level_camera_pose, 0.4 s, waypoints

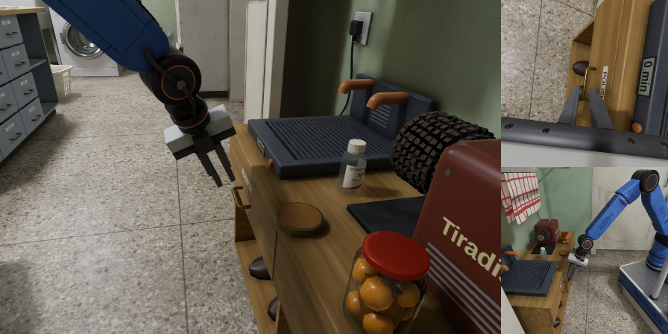R -48 352 626, 31 89 33, 90 -38 20, 20. Camera 455, 2 46 89, 100 -3 0
R488588406531589533590462520020

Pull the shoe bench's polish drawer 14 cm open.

R488589407531589533590461520020
